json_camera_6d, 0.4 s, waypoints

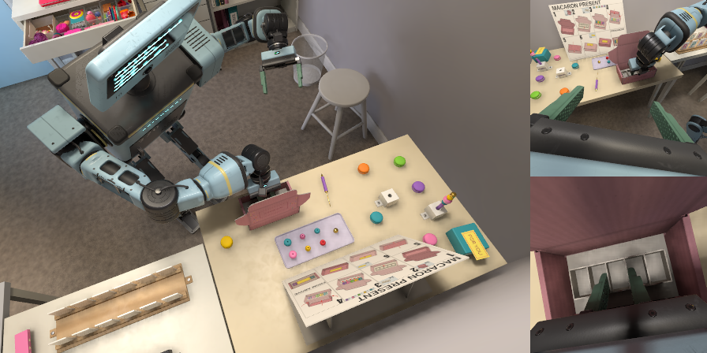R 12 100 1076, 20 77 61, -93 34 -12, 31. L 58 -300 1016, 11 99 3, -95 10 28, 110. Base. Camera 1752, -6 -48 -87
{"right": {"position": [0.012, 0.100, 1.076], "rotation": [0.297, 0.543, -0.785, -0.934, 0.336, -0.121], "gripper": 0.031}, "left": {"position": [0.058, -0.300, 1.016], "rotation": [-0.275, 0.063, -0.959, -0.955, 0.100, 0.280], "gripper": 0.110}, "base": [0.000, 0.000, 0.000]}

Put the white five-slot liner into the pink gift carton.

{"right": {"position": [0.012, 0.100, 1.076], "rotation": [0.297, 0.543, -0.785, -0.934, 0.337, -0.120], "gripper": 0.044}, "left": {"position": [0.058, -0.300, 1.016], "rotation": [-0.275, 0.063, -0.959, -0.955, 0.100, 0.280], "gripper": 0.110}, "base": [0.000, 0.000, 0.000]}
